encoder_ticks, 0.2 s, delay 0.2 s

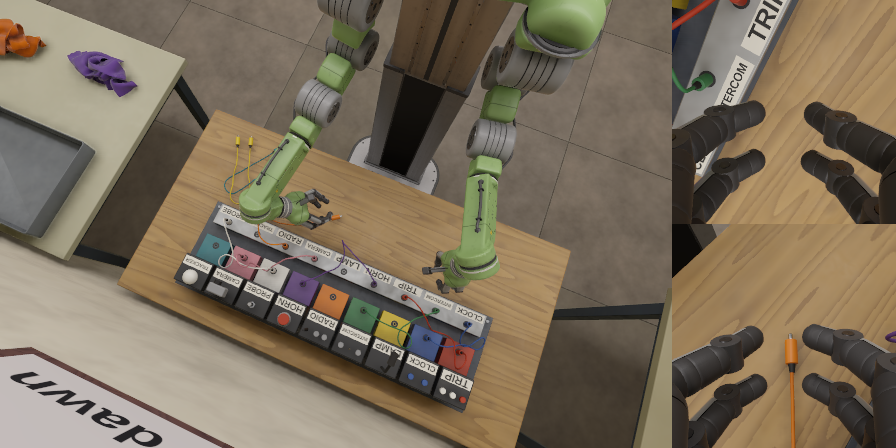R joints 9 -6 66 25 98 -155 26, 415 -130 104, -42 54 -73, 79 61 0, 24, tips 18 -20 147, 18 20 147, -18 20 146, -18 -20 147. L joints 10 -30 90 45 48 -132 67, 463 263 167, 1 0 -100, -88 -47 0, 24, tips 18 20 147, 18 -20 146, -18 -20 146, -18 20 147. Torso joints 786. Base. Camera 703 43 1237, -23 -10 -97, -41 91 0
2149,1976,2802,2329,3159,281,2338,24,18,-20,147,18,20,147,-18,20,146,-18,-20,147,2160,1711,3073,2555,2600,545,2807,24,18,20,147,18,-20,146,-18,-20,146,-18,20,147,786,0,0,2048

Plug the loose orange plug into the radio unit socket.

2149,2105,2649,2198,3136,383,2196,24,18,-20,147,18,19,147,-18,20,146,-18,-20,147,2160,1717,3056,2570,2604,538,2812,24,18,20,147,18,-21,146,-18,-20,147,-18,20,147,788,0,0,2048
